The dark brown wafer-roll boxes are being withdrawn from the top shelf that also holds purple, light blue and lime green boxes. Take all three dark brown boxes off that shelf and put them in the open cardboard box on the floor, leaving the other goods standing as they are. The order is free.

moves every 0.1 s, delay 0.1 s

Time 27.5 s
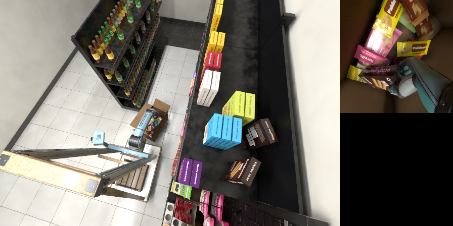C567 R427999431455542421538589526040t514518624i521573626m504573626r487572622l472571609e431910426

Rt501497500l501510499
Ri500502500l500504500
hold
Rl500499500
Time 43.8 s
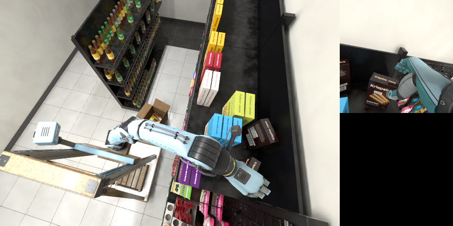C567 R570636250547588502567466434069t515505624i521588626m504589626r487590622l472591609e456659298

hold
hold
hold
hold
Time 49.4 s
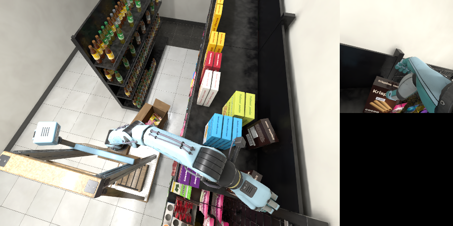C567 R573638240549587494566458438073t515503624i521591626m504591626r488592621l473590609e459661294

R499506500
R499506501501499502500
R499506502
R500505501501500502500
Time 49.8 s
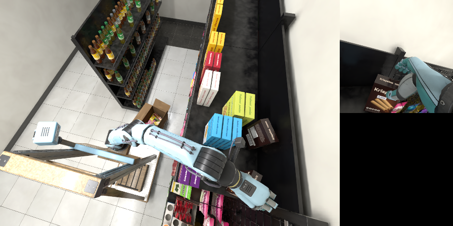C567 R574640241548588494567460438073t515503624i521591626m504591626r488592621l473590609e458660295

R500505501501500502500
R499505501
R499506501501499502500
R499506501
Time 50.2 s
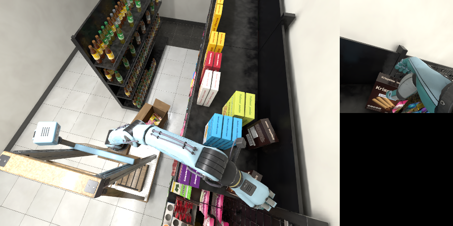C567 R574642241546589495568462437073t515503624i521591626m504591626r488592621l473590609e459661295

R499506500501499502500
R499506501502500502500
R499505501
R499505501502499502500
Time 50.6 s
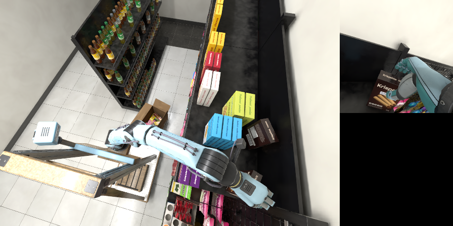C567 R575645241544590497569464437073t515503624i521591626m504591626r488592621l473590609e460661295

R499505501
R499506500501499502500
R499505501
R499505501501500502500
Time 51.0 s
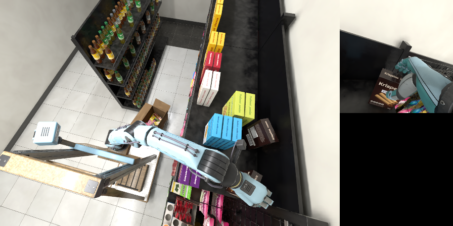C567 R575647242542591499571467438073t515503624i521591626m504591626r488592621l473590609e460662294

R499506501502499502500
R499506501502499502500i500501500r500499500l499500500
R499506501t500503500i500498500m500496500r500496500l500499500
R499505501501500502500i500497500
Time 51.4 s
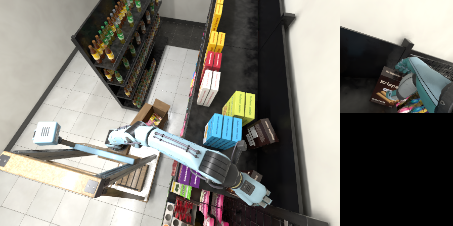C567 R575650242540592501572470438073t515503624i521591626m504591626r488591621l473589609e461662294

R499505501501500502500t500503500
R499506500502499502500t500503500i500500499l499503499
R499506501502499502500t500508500i500498500m500498500
R499505501t500499500i500499500m500500499
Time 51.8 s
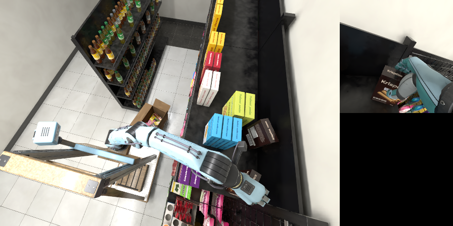C567 R575652242538593503573472437066t515507624i521588625m504587626r488588621l474586610e462663294

Rt500498500l499504499
R499501501t499500500m500499500r500499500l499505499
Rt500504500i500496500m500495501r500496500
Rm500495500r500495500
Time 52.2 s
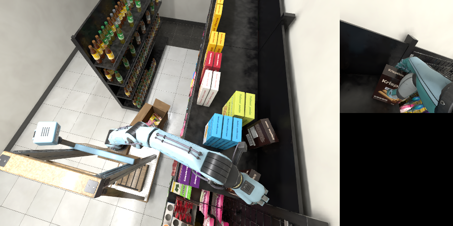C567 R576653243537593504573474437063t515508625i521587625m504586625r488587621l473589609e462663293

Rt500504500i500495500m500495500r500495500
Rt500504500i500495500m500495500r500495500
Rt500504500i500495500m500495500r500495500
Rt500504500i500495500m500495500r500495500
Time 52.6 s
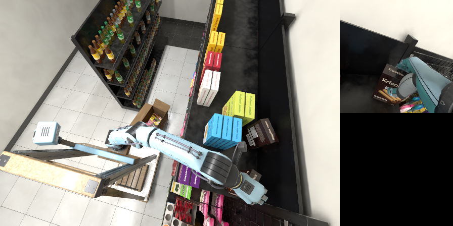C567 R576653243537593504573474437052t515514625i521581626m504579625r488581621l473589609e462663294

Rt500504500i500495500m500495500r500495500
Rt500504500i500495500m500495500r500495500
Rt500504500i500495500m500495500r500495500
Rt500504500i500495500m500495500r500495500
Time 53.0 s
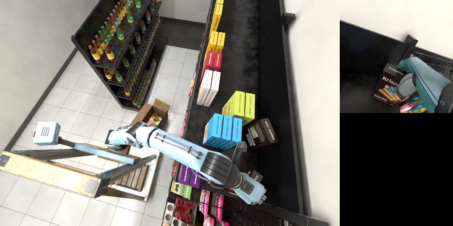C567 R576653243537593504573474437041t515518625i521574626m504573625r488574622l473590609e462663294

Rt500504500i500495500m500495500r500495500
Rt500504500i500494500m500495500r500495500
Rt500502500i500499500m500499500r500494500
Rt500508498i500497499m500499499l500501500
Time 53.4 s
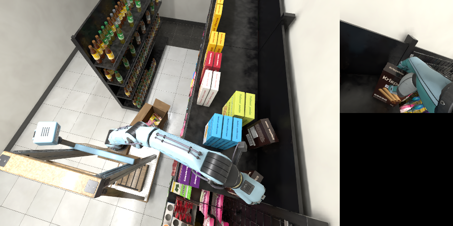C567 R576653243537593504573473437034t515520625i521570626m504568626r488568622l473590609e462663294

Rt501515497i500494498m500498499r500499500
Rt501517496i500492498m500497499r500498499
Ri500491498m500495498l500499500
Rm500495499
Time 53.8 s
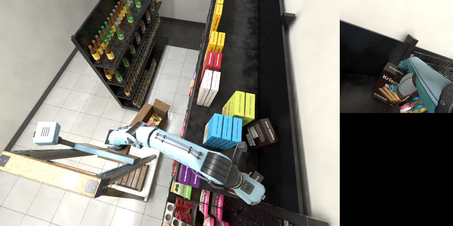C567 R576654243536593504573474437032t516522624i521570625m504568625r488567622l472590609e462663293

Rt500515497
Rl500498500
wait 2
R496493502500500499500
R493486506500500497500t499516496l500499500
R489475511500501494500
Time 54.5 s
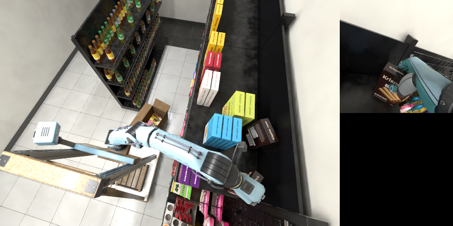C567 R576653243537593504573473437031t516522624i521569625m504567625r488566621l473587609e462663294

R488467514499501492500
R486457517499502490500l500499500
R484451521499501489500
R481445524499501487500
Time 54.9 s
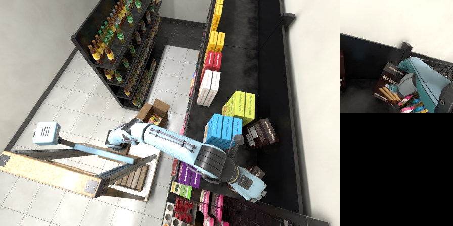C567 R573643247544590503570467437031t515522624i521569625m504567625r488567621l473586609e457659297

R479442527498501486500
R477442529498501486500
R475443531499500487500
R471447534499499489500
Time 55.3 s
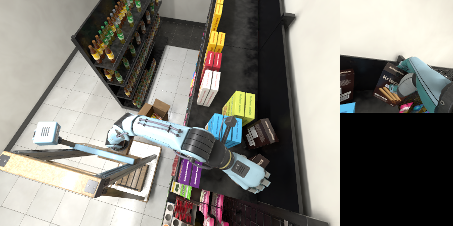C567 R567624256558581500563455437031t515522624i521569625m504567625r488567621l473585609e449654302

R467451536499498491500
R462458540500497494500
R458465543500495498500
R455475545500494502500
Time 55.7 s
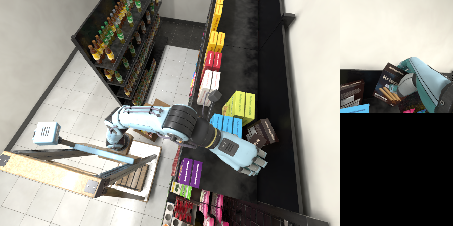C567 R557606269567574501559448438031t515522624i521569625m504567625r488567621l473585609e440650307

R453483546500493505500
R453492547500492508500
R453500548500491510500
R457510548500490513500
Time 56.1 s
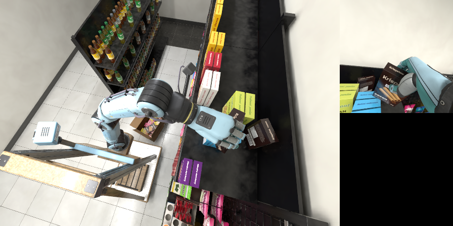C567 R541600285564577506565450443031t515522624i521569625m504567625r488567621l473585609e427646311

R460519548500490515500
R465529546499490517500
R470537545498491518500
R474543542497491519500
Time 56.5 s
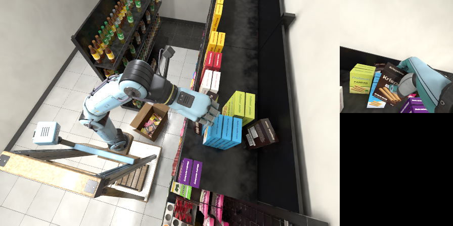C567 R527606302549586512579462452031t515522624i521569625m504567625r488567621l473585609e415643310

R478547541497492519500
R480550538496492518500
R482552537496493517500
R483553536495494517500
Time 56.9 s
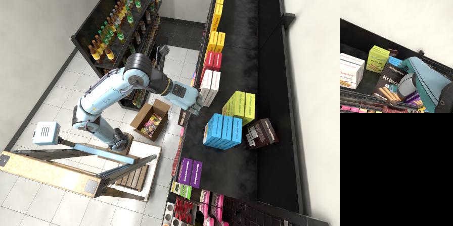C567 R519622317527595512590479461031t515522624i521569625m504568625r488567621l473585609e408643308

R484554536495494516500
R484555535495494516500
R483556533495494515500
R483557532495494514500
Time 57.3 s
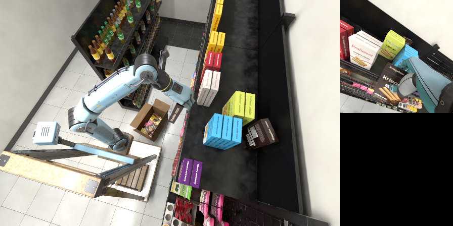C567 R512642330507599508595495469031t515522624i521569625m504568625r487567621l473585609e404642306

R483557532495494513500
R482557531496495512500
R482557530496495512500
R481558529496494511500
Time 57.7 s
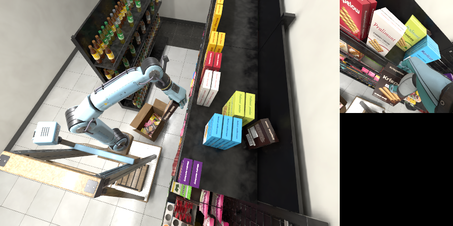C567 R506662341491600502596509475031t515522624i521569625m504568625r487567621l473585609e403642305

R481558528496494510500
R480558527497494509500
R479558526497494509500
R479558525497494508500
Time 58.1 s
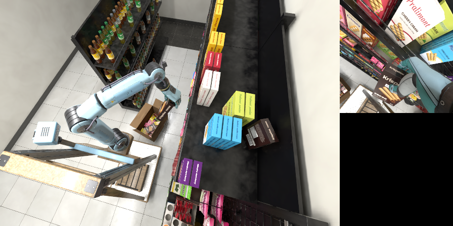C567 R499683351479598496596520481031t515522624i521569625m504568625r487567621l473585609e402642306

R479559525497494508500
R478559525497494507500
R479560524498495507500
R479560524498495507500
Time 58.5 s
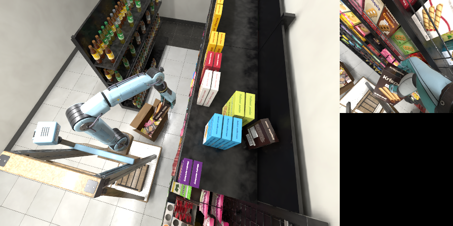C567 R492704360470595490595529487031t515522624i521569625m504568625r487567621l473585609e404642308

R479560523498494507500
R478560523498494506500
R478559522498494506500
R478560522499494506500
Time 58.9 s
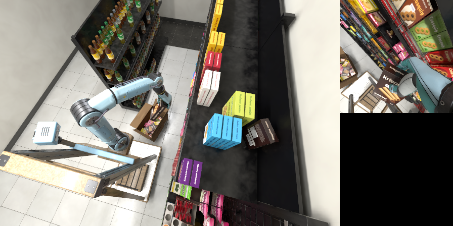C567 R484726368463592486593537493031t515522624i521569625m504568625r487567621l473585609e408643314

R479560521499494506500
R479560521499494505500
R478560521499494505500
R478560521499494505500
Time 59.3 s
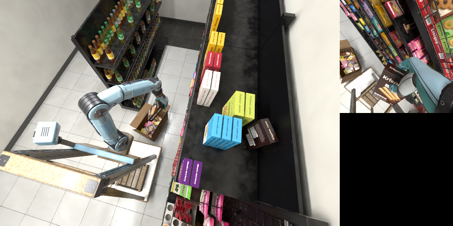C567 R477747376457588481590543499031t515522624i521569625m504568625r487567621l473585609e413644323

R478561521500495505500
R478561520500495505500
R477561519500494505500
R479557518500494504500
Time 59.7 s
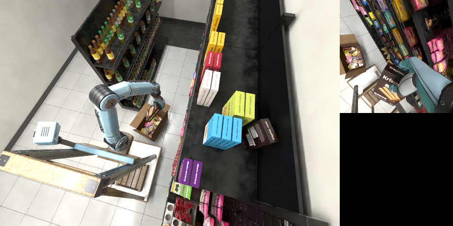C567 R469769383453585477587549505031t515522624i521569625m504568625r487567621l473585609e421648337

R480553517500495504500
R482546514501496503500
R485539511501497503500
R489526507
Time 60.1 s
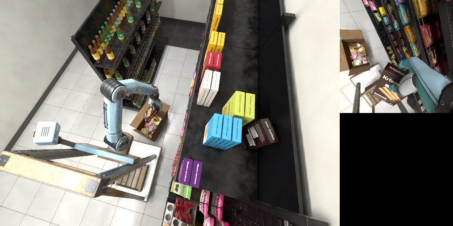C567 R462788389451583474584553510031t515522624i521569625m504568625r487567621l473585609e428655351

R494513503500499501500
hold
hold
Rt500515497i499492498m501495498l500499500
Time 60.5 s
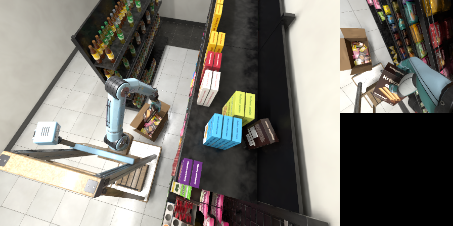C567 R460795391450582473583555512031t515522624i521569625m504568625r487567621l473585609e430658356

hold
hold
hold
R501499499
hold
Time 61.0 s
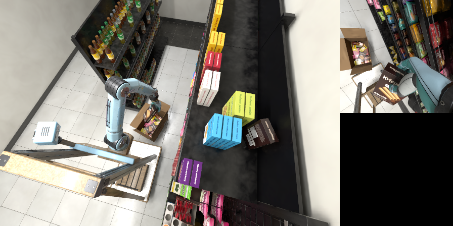C567 R460795391450582473583555512031t515522624i520569625m504567625r488567621l473584609e430658356

hold
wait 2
R499500499
R499502499e499503500
R499507499e498508501
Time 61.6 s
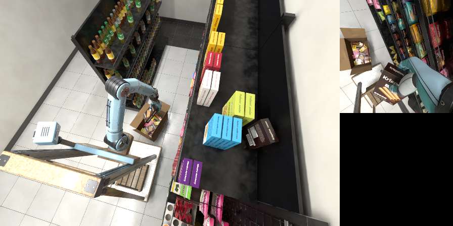C567 R460795391450582473583555512031t515522624i520569625m504567625r488567621l473584609e430658356

R500511500e497512502
R500516500e497516503
R500520500e497520504
R499524500e498524505
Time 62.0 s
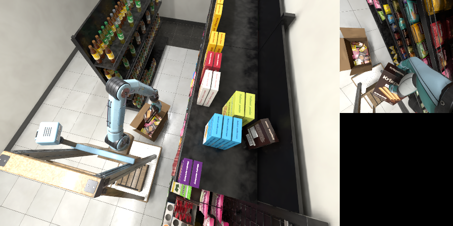C567 R460799391450582473583554512031t515522624i520569625m504567625r488567621l473584609e429662357

R499528500e498526506
R499531500e499528508
R499530499e500528507
R500527499e499526505
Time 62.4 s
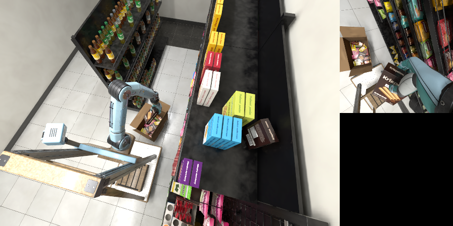C567 R460809391450582473583555512031t515522624i520569625m504567625r488567621l473584609e429671359

R500526499e499525504
R499526500e499525504
R499526500e499525504
R499524499e498524502
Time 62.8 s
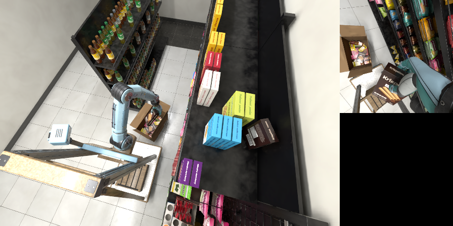C567 R460819391450582473583555512031t515522624i520569625m504567625r488567621l473584609e429680361

R500524499e498524502
R500525499e499525503
R500525500e499525503
R499526500e499525503
